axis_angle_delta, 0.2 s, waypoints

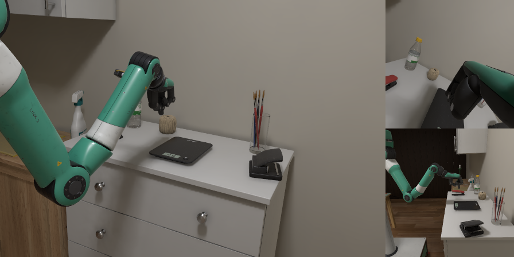R 699 -53 162, 33 10 -94, 94 1 33, 0, tips 29 54 100, 26 60 154, 9 54 93. Camera -312 -610 467, 88 38 -30, 41 -91 6

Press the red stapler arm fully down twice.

position: -0.7 5.1 0.0; rotation: 0.27 -0.05 0.96 2.6; thumb: 0.0 0.1 0.0; index: 0.0 0.0 0.0; middle: 0.0 0.0 0.0
